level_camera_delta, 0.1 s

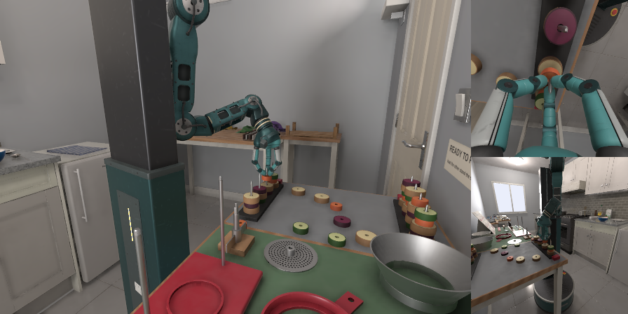R 110 275 861, 1 100 0, -72 1 69, 7, tips 0 -13 151, 10 6 150, -10 6 150. Base. Camera 1231, 0 25 97, 100 2 0

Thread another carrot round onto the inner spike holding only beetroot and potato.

R499528501500500501519t500492504i510505506m491505505 B500500500
